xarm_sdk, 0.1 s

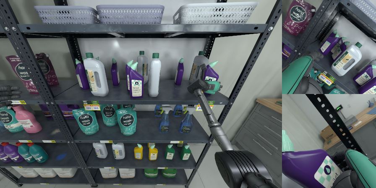R 687 -435 75, 91 -32 -25, -34 -94 -1, 78, tips 16 0 125, 21 93 126, 4 93 126, -12 93 122, -28 91 109. L 330 391 155, 55 -79 -26, -82 -57 0, 96, tips 15 36 106, 21 -130 107, 4 -131 108, -13 -131 105, -30 -123 86. Base. Camera 93 2 299, 89 1 -46, 1 -100 0
right.set_servo_cartesian([686.6, -435.0, 75.4, -178.7, -75.4, -20.9])
right.set_gripper_position(692)
right.move_thumb(16.5, -0.1, 124.8)
right.move_index(21.5, 92.7, 125.9)
right.move_middle(4.1, 93.4, 125.5)
right.move_ring(-12.5, 92.9, 121.8)
right.move_little(-27.8, 91.2, 108.5)
left.set_servo_cartesian([330.4, 390.8, 154.6, -179.4, -74.8, -55.8])
left.set_gripper_position(850)
left.move_thumb(15.1, 36.4, 106.4)
left.move_index(21.1, -130.2, 106.8)
left.move_middle(3.8, -130.6, 108.3)
left.move_ring(-12.7, -130.6, 104.6)
left.move_little(-30.4, -122.7, 86.2)
base.move(0.0, 0.0, 0.0)

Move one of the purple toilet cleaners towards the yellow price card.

right.set_servo_cartesian([686.0, -435.2, 73.7, -178.0, -75.2, -21.6])
right.set_gripper_position(560)
right.move_thumb(17.4, 20.9, 124.8)
right.move_index(20.8, 80.3, 126.7)
right.move_middle(4.0, 88.6, 125.5)
right.move_ring(-12.4, 89.5, 121.9)
right.move_little(-28.3, 91.8, 108.2)
left.set_servo_cartesian([330.4, 390.3, 154.8, -179.3, -74.8, -55.8])
left.move_thumb(14.3, 36.1, 106.1)
left.move_index(21.0, -130.0, 107.7)
left.move_middle(3.9, -130.7, 108.3)
left.move_ring(-12.6, -130.8, 105.1)
left.move_little(-30.9, -124.4, 83.8)
base.move(0.0, 0.1, 0.0)
